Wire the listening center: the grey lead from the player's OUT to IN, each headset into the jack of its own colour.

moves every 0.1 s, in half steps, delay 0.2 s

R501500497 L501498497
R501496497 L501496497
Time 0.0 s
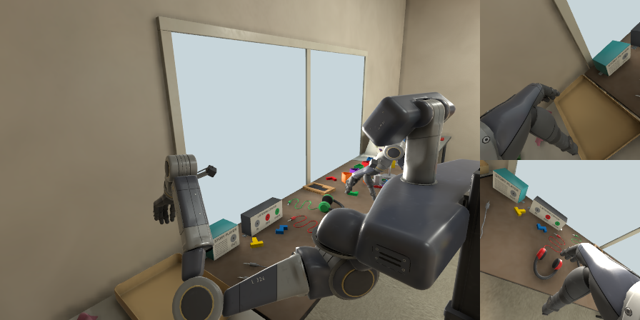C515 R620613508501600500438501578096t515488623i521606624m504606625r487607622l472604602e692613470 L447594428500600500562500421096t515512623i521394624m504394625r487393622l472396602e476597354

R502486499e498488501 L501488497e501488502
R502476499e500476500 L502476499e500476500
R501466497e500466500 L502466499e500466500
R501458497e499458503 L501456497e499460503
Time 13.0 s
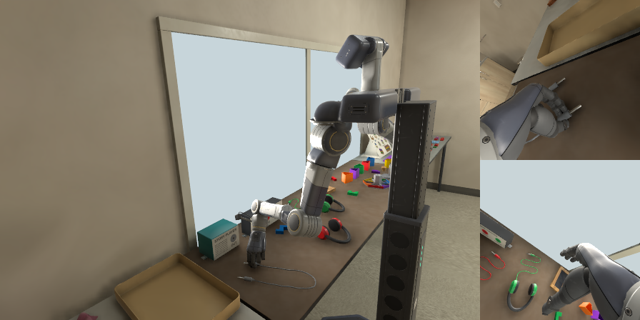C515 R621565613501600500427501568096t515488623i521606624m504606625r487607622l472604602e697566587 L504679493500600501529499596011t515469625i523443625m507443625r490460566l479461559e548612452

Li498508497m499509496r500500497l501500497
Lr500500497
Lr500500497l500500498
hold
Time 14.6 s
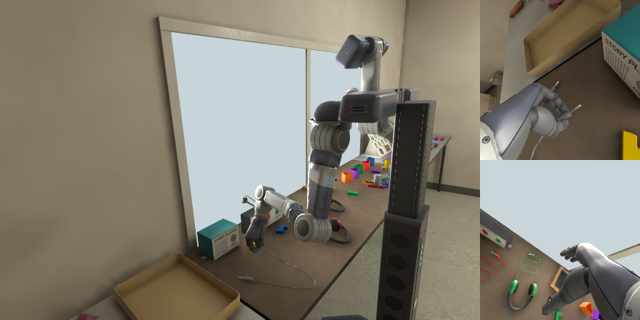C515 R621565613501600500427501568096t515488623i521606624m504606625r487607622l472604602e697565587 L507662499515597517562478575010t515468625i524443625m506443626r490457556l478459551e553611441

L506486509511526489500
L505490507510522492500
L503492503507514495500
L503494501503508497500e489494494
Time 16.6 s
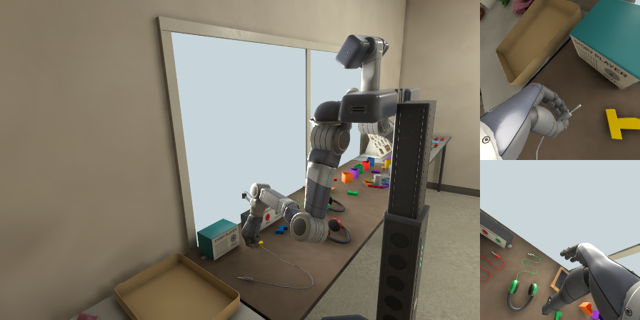C515 R621565613501600500427501568096t515488623i521606624m504606625r487607622l472604602e697566587 L505661505527594522573465559010t515468625i524443625m506443626r490457556l478459551e549609439

L447522550501490502500e439480551
L462512539501494502500
L476502525
L484498513
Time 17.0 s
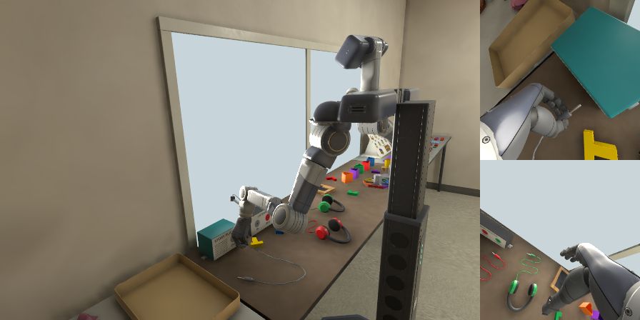C515 R621565613501600500427501568096t515488623i521606624m504606625r487607622l472604602e697566587 L493667516524594524567466566010t515468625i524443625m506443626r490457556l478459551e536607450

L487498510
L489498511
L490500508
L493500505
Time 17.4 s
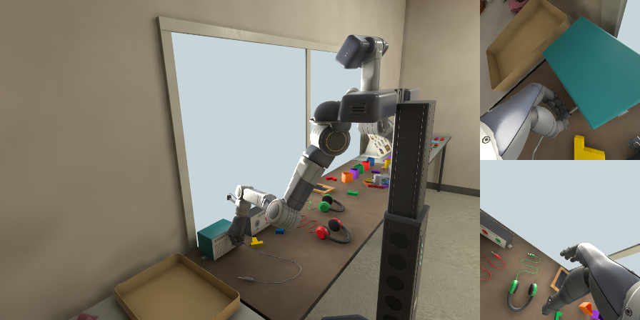C515 R621565613501600500427501568096t515488623i521606624m504606625r487607622l472604602e697566587 L489667520524594524567466566010t515468625i524443625m506443626r490457556l478459551e531604455

hold
hold
hold
L495498504
L489498509
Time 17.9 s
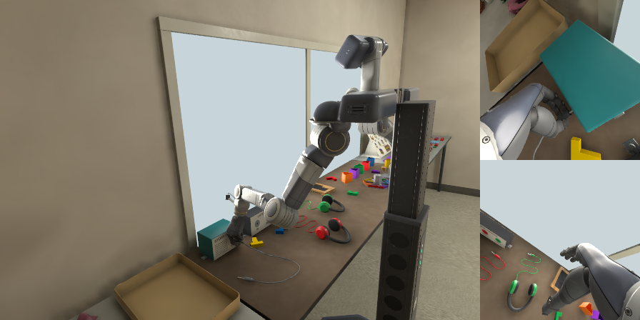C515 R621565613501600500427501568096t515488623i521606624m504606625r487607622l472604602e697566587 L488667521524594524567466566010t515468625i524443625m506443626r490457556l478459551e530604456

L489498511
L489498511
hold
hold
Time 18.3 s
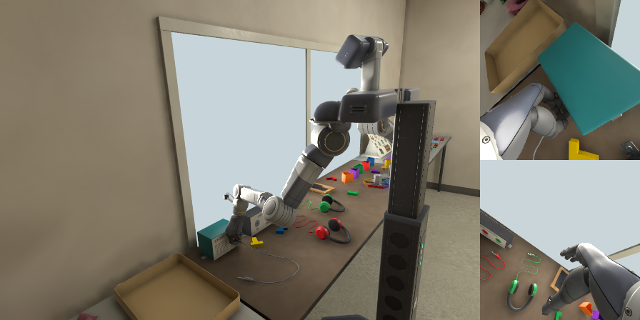C515 R621565613501600500427501568096t515488623i521606624m504606625r487607622l472604602e697566587 L486667523524594524567466566009t514468624i524443625m506443626r490457556l478459551e528602459

hold
L500498500t501491498i499505499m500505498
L501498497t499500500i500501500m500501500
Lt500501500i500499500m500499500
L503500497500498500500t500502500i500497500m500497500
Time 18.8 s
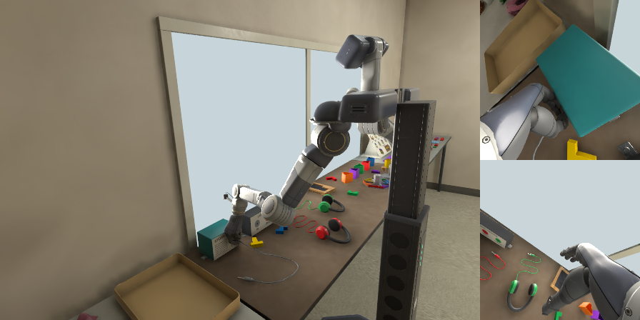C515 R621565613501600500427501568096t515488623i521606624m504606625r487607622l472604602e697566587 L485667523524594524567466566010t514468625i524443626m506443626r490457556l478459551e528602459

L513502490500492500500t500503499i500496499m500496499
L520502485499488498500t500504499i500494499m500493499r500501502l500501501
L514500488t501501500i500495500r500504504l501502505
L506500493500498500500m500497500r500501505
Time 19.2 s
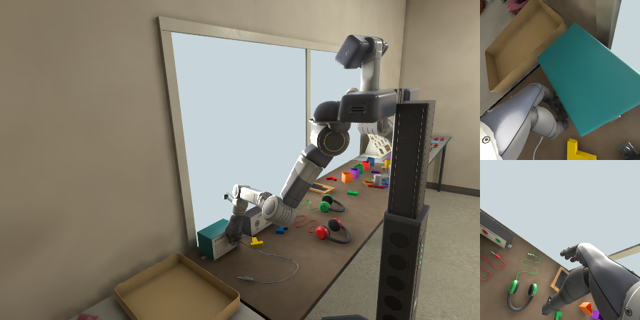C515 R621565613501600500427501568096t515488623i521606624m504606625r487607622l472604602e697566587 L486667522523594525565466568016t514471625i524440626m506440626r490457556l478459551e529603458

L501500497r500501503
Lt500499500r500499504l500500502
Ll500500502
Lr500499503
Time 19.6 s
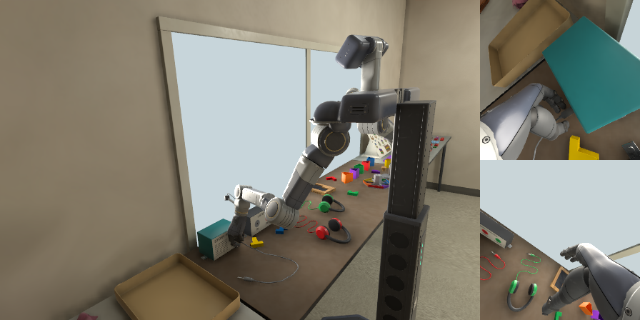C515 R621565613501600500427501568096t515488623i521606624m504606625r487607622l472604602e697566587 L488668521523594525563466570022t515472625i524435626m506435625r490459561l479461556e530604457

Lt500494500i500506500m500505500r500501503l501500503
hold
Lt500495500i500506500m500505500
Lt500497500i500506500m500505500
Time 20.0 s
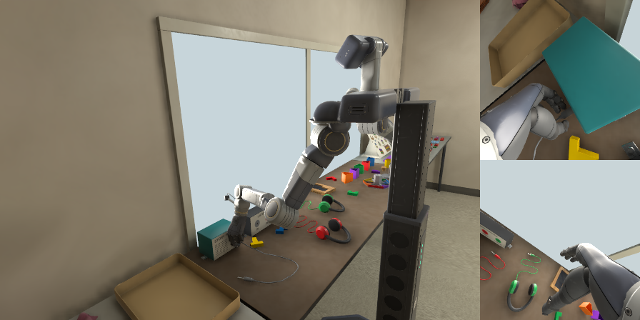C515 R621565613501600500427501568096t515488623i521606624m504606625r487607622l472604602e697566587 L488668521523594525563466570016t515469625i524438626m506438625r490459565l479461559e530604457

Lt500500499i499501500m500505500
Lm500505500
Lm500505500
Lt501491498i499507498m500503498
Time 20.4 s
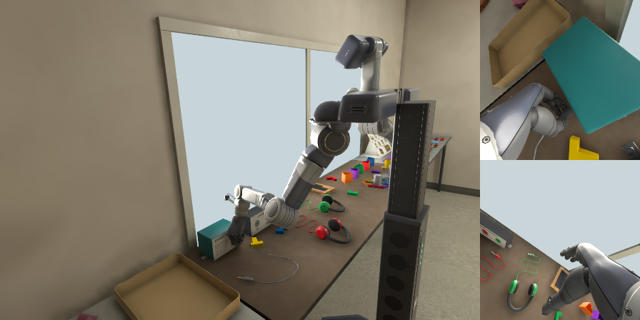C515 R621565613501600500427501568096t515488623i521606624m504606625r487607622l472604602e697566587 L488668521523594525563466570011t515468625i524441627m506443625r490460566l479461560e530604457

Lt503473490i498516494m499511493r500500498l500500498
Lt506458479i496523490m498518488r500500497l500500497
Lt507455474i495525488m498520487r500500497l501500497
Lm498521487r500500497l501499497
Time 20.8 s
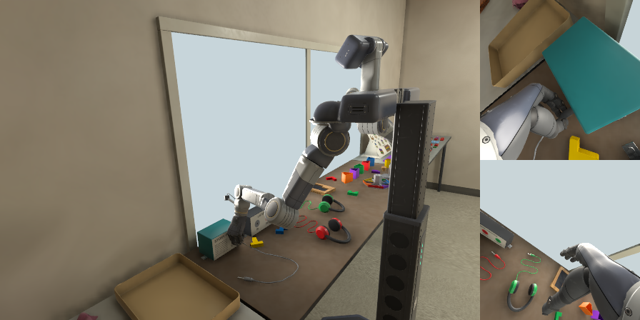C515 R621565613501600500427501568096t515488623i521606624m504606625r487607622l472604602e697566587 L488668521523594525563466570007t515466624i524443626m506446625r490460565l479461559e530604457

L497500503t507458476m498520488r500500497
L490500513t506465483i496521491m499517491r500500497l500500498e482488514
L486496519m499516491r500500497l500500498
L485494521t511463480i497523489m499519489l500500498
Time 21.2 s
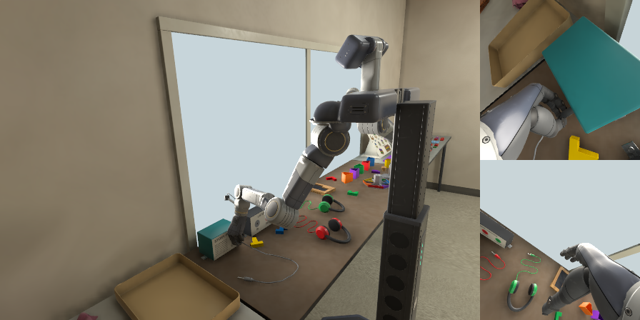C515 R621565613501600500427501568096t515488623i521606624m504606625r487607622l472604602e697566587 L488668521523594525563466570003t510463623i523443626m506447624r490460561l479460555e529603458

L483494522t514459477i501526488m500521487r500499497l500499498
L482492520t514458475i499527487m499522486l500499498
L484492515t513458475i495527487m498523486
L484494513r499499499l500499499
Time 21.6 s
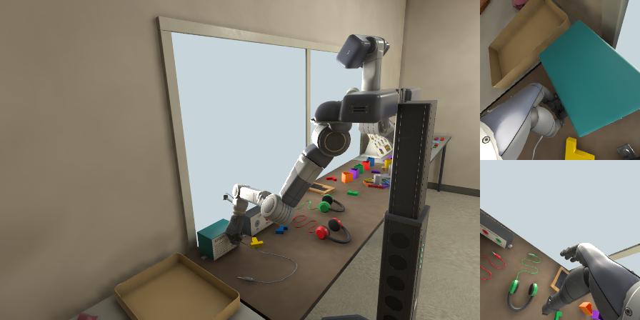C515 R621565612501600500427501568096t515488623i521606624m504606625r487607622l472604602e697565587 L486668523523594524562466571002t508462622i523443626m506446625r490459558l479460552e526601461

L481498516
L480500521
L480500525t514456474i495527486m498523485r500498499
L478496526
